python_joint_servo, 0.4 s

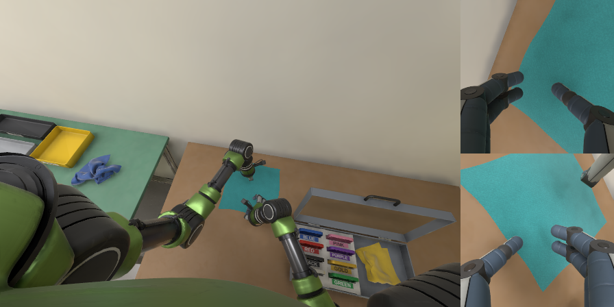R joints -28 -21 114 24 -84 46, 371 -39 928, 56 15 -82, 76 -49 43, 36, tips 0 -27 145, 12 26 147, -12 26 147. L joints -22 12 82 21 -97 40, 552 3 927, 46 -9 -88, -84 -37 -40, 36, tips 0 27 146, 12 -25 147, -12 -26 147. Torso joints 784. Base. Camera 100 13 1775, 52 10 -85, 19 -98 0
right.servo_j([-0.482, -0.361, 1.982, 0.420, -1.473, 0.798])
right.gripper.move(0.036)
right.move_thumb(0.000, -0.027, 0.145)
right.move_index(0.012, 0.026, 0.147)
right.move_middle(-0.012, 0.026, 0.147)
left.servo_j([-0.383, 0.212, 1.427, 0.364, -1.689, 0.693])
left.gripper.move(0.036)
left.move_thumb(0.000, 0.027, 0.146)
left.move_index(0.012, -0.025, 0.147)
left.move_middle(-0.012, -0.026, 0.147)
torso.move(0.784)
base.move(0.000, 0.000, 0.000)

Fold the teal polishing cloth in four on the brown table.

right.servo_j([-0.477, -0.335, 1.969, 0.459, -1.477, 0.942])
left.servo_j([-0.380, 0.251, 1.376, 0.411, -1.665, 0.829])
left.gripper.move(0.035)
left.move_index(0.012, -0.026, 0.147)
left.move_middle(-0.012, -0.025, 0.147)
